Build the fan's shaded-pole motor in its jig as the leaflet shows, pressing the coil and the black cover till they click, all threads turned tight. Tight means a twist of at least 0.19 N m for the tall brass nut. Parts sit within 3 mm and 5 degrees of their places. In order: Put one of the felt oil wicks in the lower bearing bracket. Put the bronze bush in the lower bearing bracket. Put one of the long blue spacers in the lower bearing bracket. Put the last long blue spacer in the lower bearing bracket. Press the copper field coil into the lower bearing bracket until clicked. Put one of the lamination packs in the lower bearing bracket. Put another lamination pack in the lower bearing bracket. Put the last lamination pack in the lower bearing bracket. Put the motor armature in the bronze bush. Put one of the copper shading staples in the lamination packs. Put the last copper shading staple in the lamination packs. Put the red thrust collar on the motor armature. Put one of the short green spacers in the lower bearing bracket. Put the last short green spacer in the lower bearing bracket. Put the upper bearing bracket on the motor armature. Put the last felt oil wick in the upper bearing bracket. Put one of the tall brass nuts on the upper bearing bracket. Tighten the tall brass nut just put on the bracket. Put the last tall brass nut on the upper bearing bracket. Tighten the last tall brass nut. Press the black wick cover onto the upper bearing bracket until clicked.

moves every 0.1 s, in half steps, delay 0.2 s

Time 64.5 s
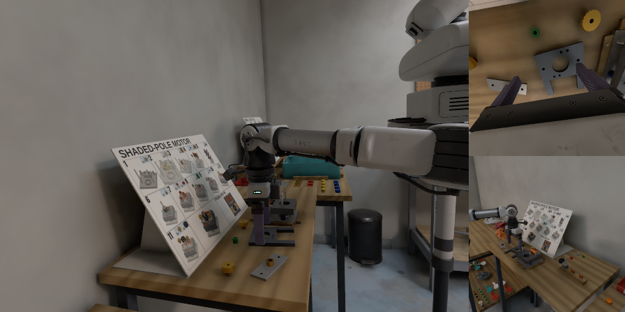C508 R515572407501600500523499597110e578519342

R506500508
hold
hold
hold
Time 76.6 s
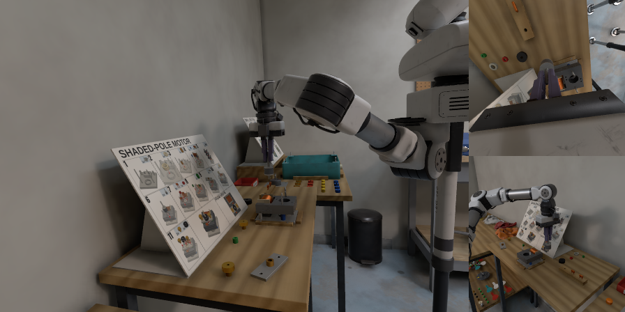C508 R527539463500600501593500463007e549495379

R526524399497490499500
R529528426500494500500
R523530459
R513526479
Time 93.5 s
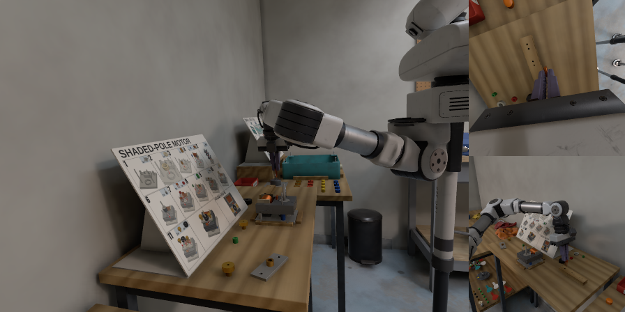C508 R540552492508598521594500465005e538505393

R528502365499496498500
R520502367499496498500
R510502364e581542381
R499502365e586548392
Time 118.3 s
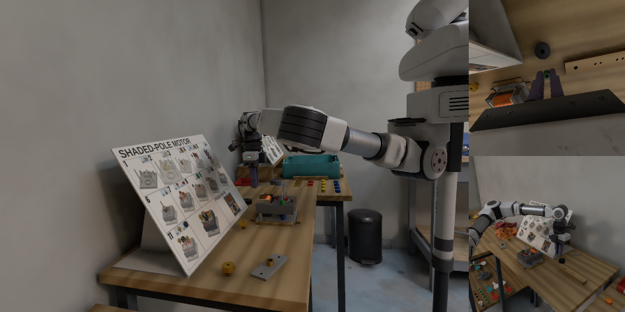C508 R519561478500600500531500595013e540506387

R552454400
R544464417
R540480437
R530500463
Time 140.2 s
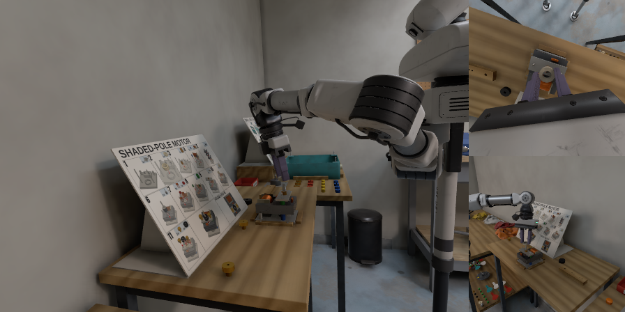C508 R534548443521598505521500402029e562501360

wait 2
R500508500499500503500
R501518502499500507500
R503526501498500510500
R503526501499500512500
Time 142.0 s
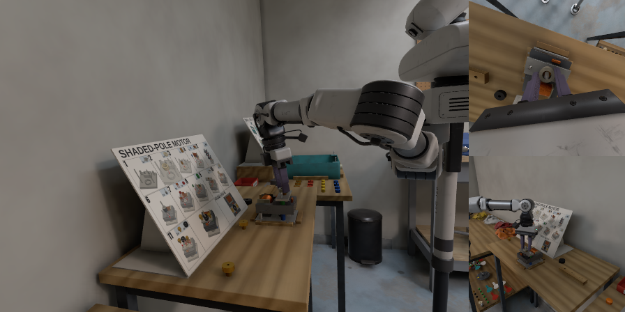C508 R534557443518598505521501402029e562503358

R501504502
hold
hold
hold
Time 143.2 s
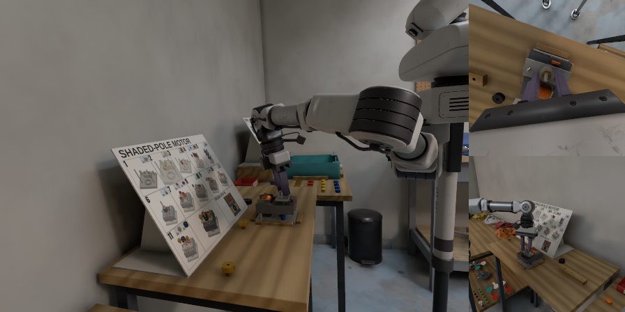C508 R534559443520598504521500402029e561505358

hold
hold
hold
hold
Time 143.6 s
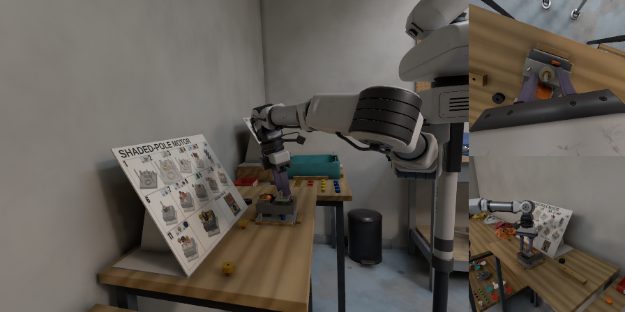C508 R534559443520598504521500402039e561505358

hold
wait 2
R500480500
R500458500
R500448500500504500500
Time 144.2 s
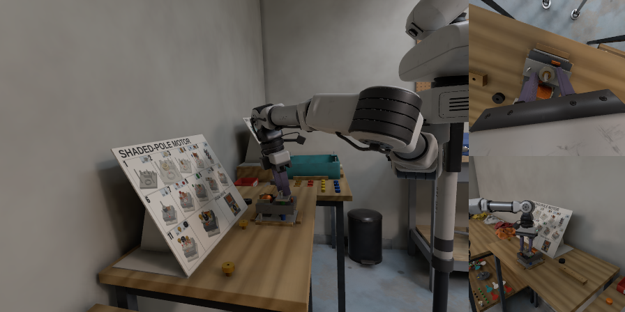C508 R534558443520598505521500402037e561505359

R497454497500514500505
R480468489501536502500
R468482481499562503500
R459496477500584504500
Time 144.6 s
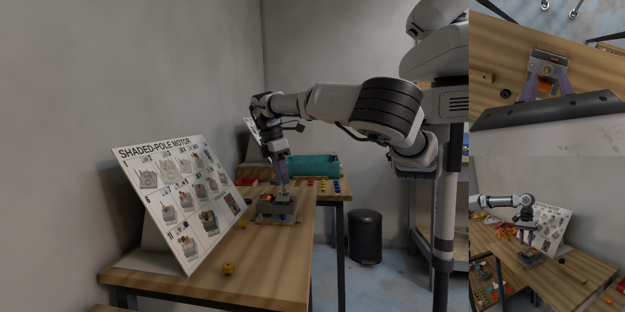C508 R532548441520598502505501400039e561502360

R457502477501596506500e478514514
R457506477502600505500e488508507
R460508478502602505500e500490504
R463512481504602505500e499504498
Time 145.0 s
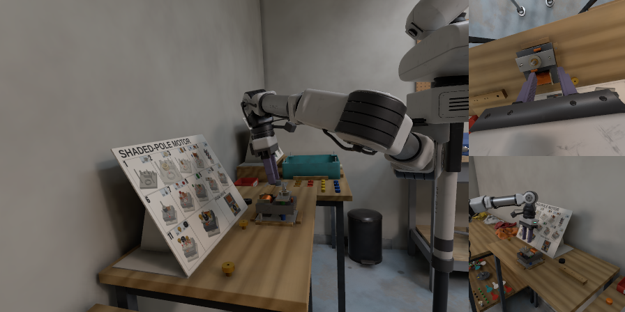C508 R524548437515599493451501413042e557505362

R464510483504602505500e506500493
R465512485506602504500e505508491
R466514487505604502500e506512489
R468516488507604501500e510508487
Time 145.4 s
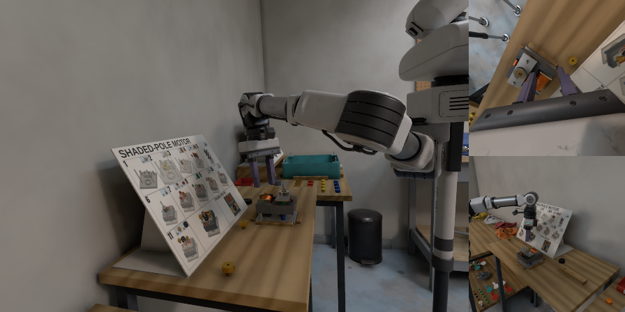C508 R516551433504599490404501474042e557506362

R468516488506602499500e507518486
R470516487506602499500e504524485
R471520489505602498500e505518487
R471522489505604498500e502520490
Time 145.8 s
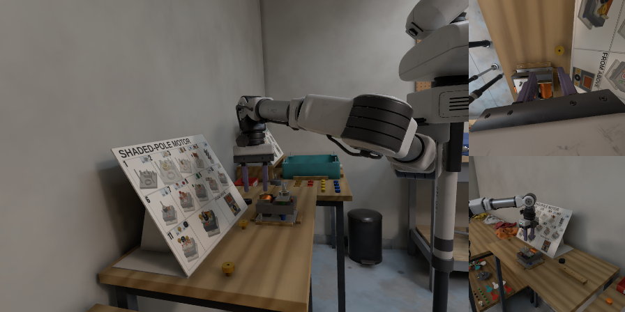C508 R511554431498600494406501534042e558510359

R473526488503602497500
R475532489503602497500
R475536489502598495500
R481536491502588495500e497514499
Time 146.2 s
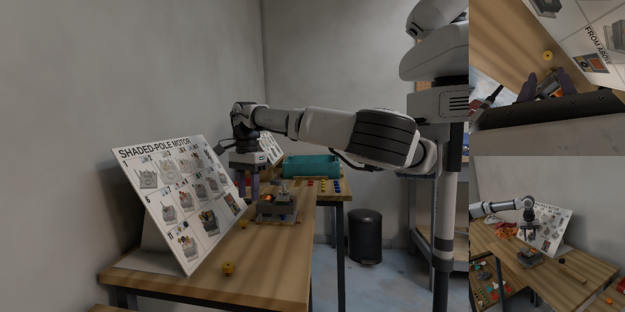C508 R505559429498600499451500587042e558516357

R484536494500574496500
R491534495499550498500e501504497
R496530500500530500500
R500518500500514500500
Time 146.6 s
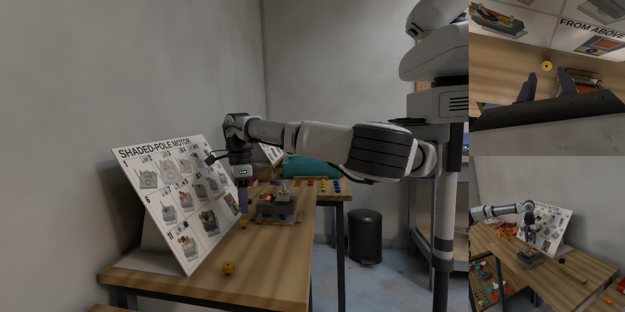C508 R502567428501600500502500600042e557519357

hold
hold
hold
R500514500500498500500
R500528500
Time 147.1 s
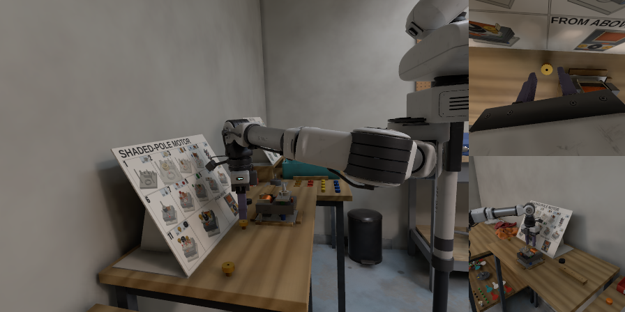C508 R502569428501600500506500600042e557520357

R500534500
R500526500
R500516500
R500508500
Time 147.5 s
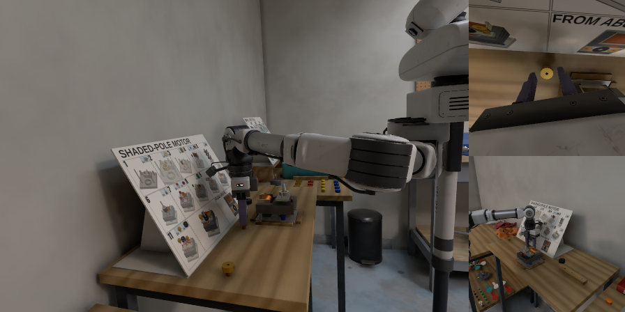C508 R502574428501600500505500600042e557523356

hold
hold
R500500500500500500473
hold
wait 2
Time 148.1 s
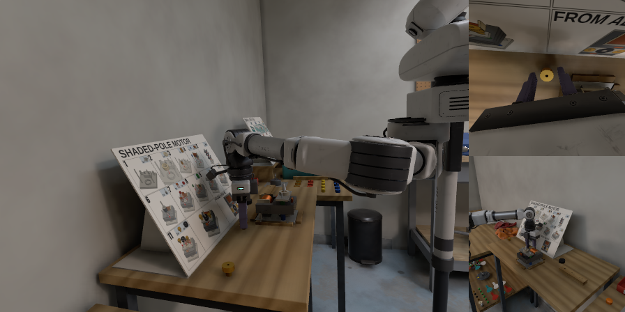C508 R502575428501600500505500600042e557524356

hold
hold
hold
hold
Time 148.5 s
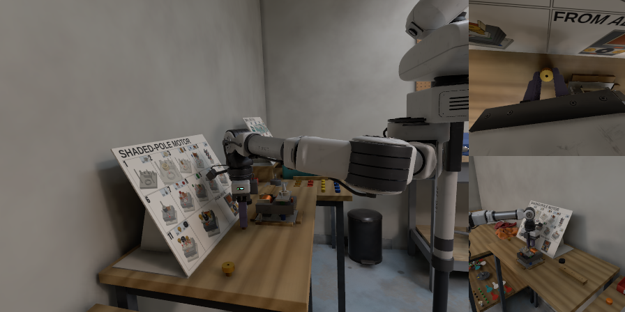C508 R502575428501600500505500600024e557524356

R500486500500488500500
R502474499500472500500
R504462500500446500500
R510460502500424500500
R512460503500408500500
R512464503500402500500
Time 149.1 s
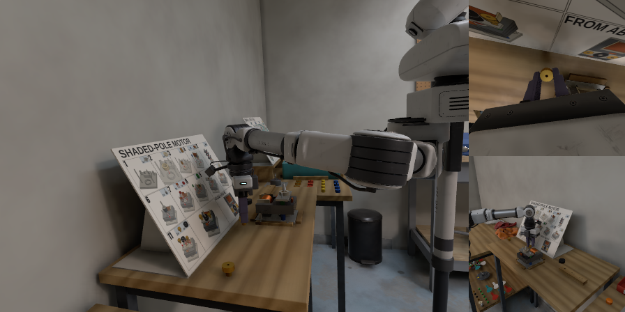C508 R503570428501600500480500598024e558519357

R512466503500400500500
R514470502500398500500
R517472504502398499500
R517476504502398499500
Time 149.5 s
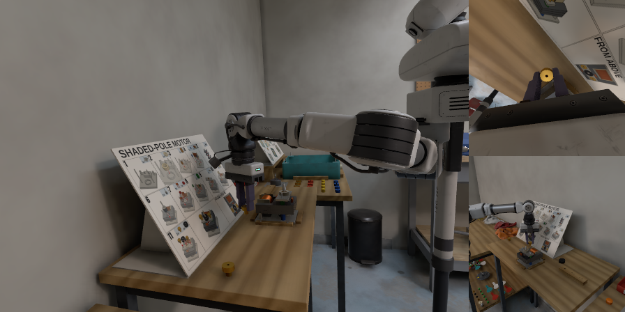C508 R505563428501600500423501564024e560511357

R518476505500400500500
R519478505500400500500e512478501
R519478505500400500500e511484500
R519482503500398500500e507496497
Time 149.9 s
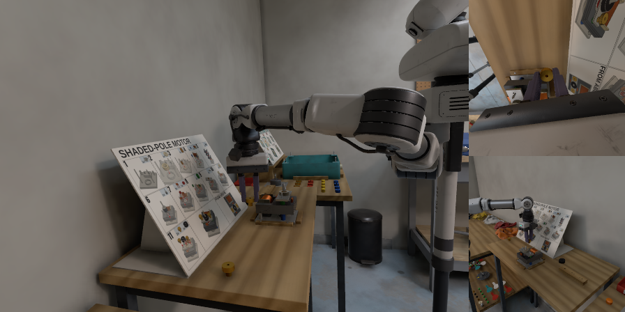C508 R508558429501600500400501500024e563503357

R519482505500398500500e506492499
R522482506500398500500e505500496
R522482506500398500500e505496498
R522484506500400500500e512488497
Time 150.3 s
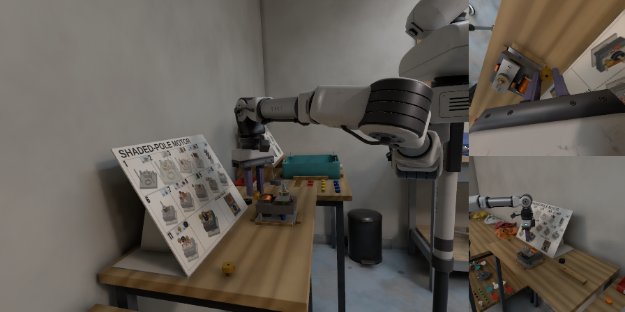C508 R513554430501600500429501429024e565502357

R524486505500400500500e511492495
R524484505500398500500e512488497
R527486506500398500500e507498495
R527486506499398498500e510490498
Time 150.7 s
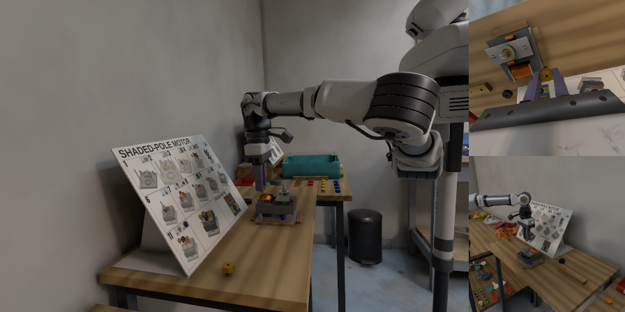C508 R517551431501600500482501402024e567501356

R529488507502398499500e508498494
R532488508500400500500e507502495
R534490509500402500500e508502492
R534494509499408498500e508498494
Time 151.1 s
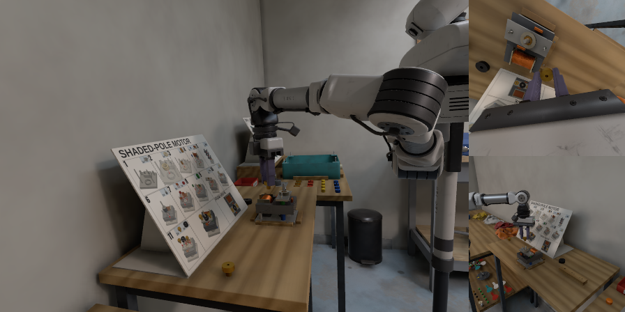C508 R522548432501600501550500413024e568500355

R532500508500420500500e508502492
R527508506500436500500e508500494
R517516504500460500500
R507520501500480500500
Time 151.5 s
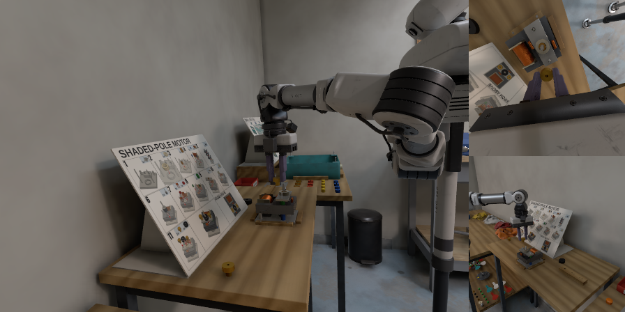C508 R529547434500600501590500456024e570500354

R503514501502492499500
R500506500
R500500500
hold
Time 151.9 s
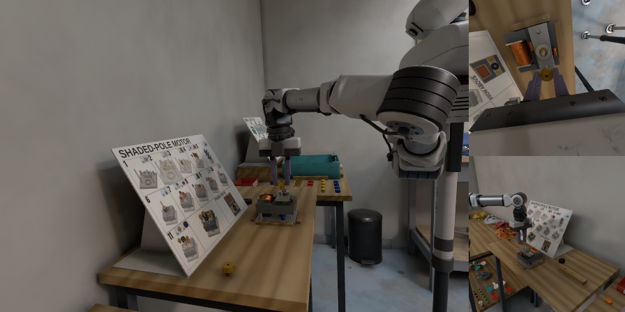C508 R531550434501600501595499469024e571500353

hold
R500508500
R500516500
R500520500
R500520500
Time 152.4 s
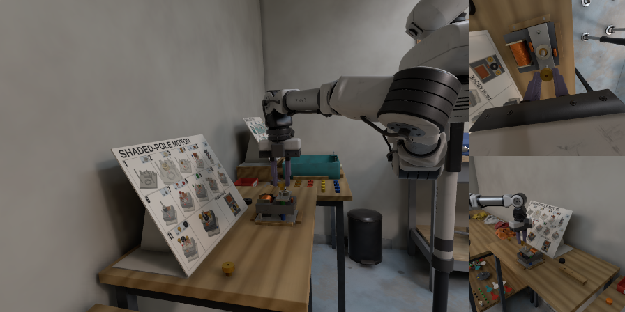C508 R531552434501600501595500469024e571500353

R500520500
R502520499
R500512500
hold
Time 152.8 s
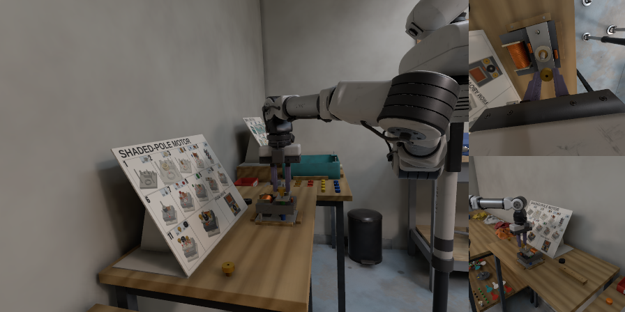C508 R531556434501600501595500469024e570502353

R502504499
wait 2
R502504499500546500500
R500504500498592501500
R502504499498618501500
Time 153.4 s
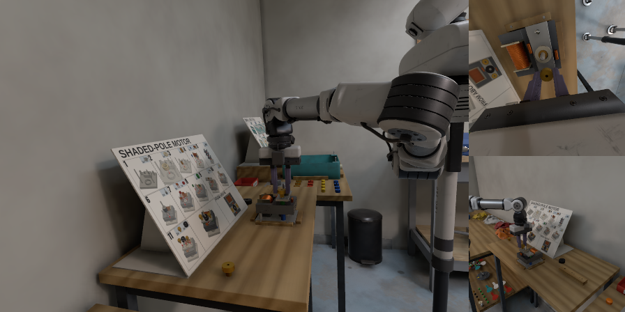C508 R531556434501600501592500461024e570503352

R502504499500620500500e474560496
R502504499500622500500e485540496
R502504499500622500500e493520499
R502504499500622500500e504496498
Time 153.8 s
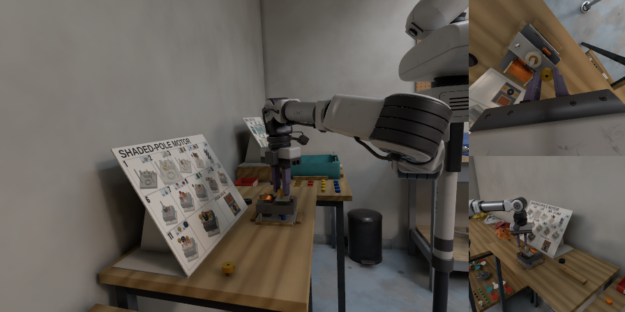C508 R531556434501600501545501410024e565512352

R501504497500622500500e501506497
R501504497500622500500e504498498
R501504497500622500500e497512499
R501504497498622501500e502498499
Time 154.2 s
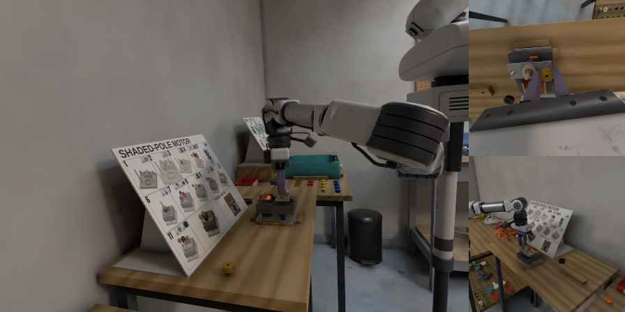C508 R531556435501600501455501411024e565512352

R501504497498622501500e497508499
R501504497498622501500e504496498
R501502497498622501500e497508499
R500502496498622501500e504496498
